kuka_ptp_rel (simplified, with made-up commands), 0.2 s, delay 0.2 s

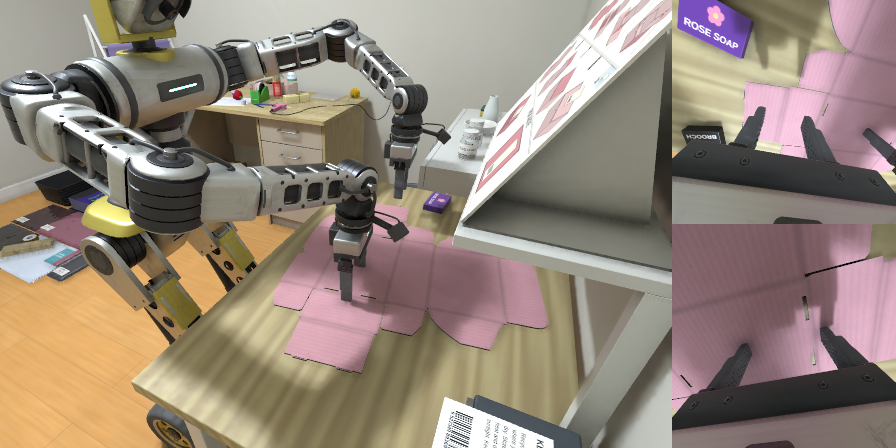R joints 80 16 -97 76 82 -78 57, 485 -43 15, 0 0 -100, 9 -100 0, 96. L joints 105 39 -123 85 108 -67 42, 506 227 88, 0 -6 -100, 6 -100 6, 50. Torso joints 347. Base. Camera 666 -560 473, -33 79 -52, 92 38 -1

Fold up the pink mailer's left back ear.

R: PTP_REL {A1 0.04, A2 0.01, A3 0.01, A4 0.07, A5 0.00, A6 -0.04, A7 0.06}
R: GRIP(96.0)
L: PTP_REL {A1 -4.11, A2 -4.00, A3 1.20, A4 -6.87, A5 0.36, A6 0.89, A7 -1.97}
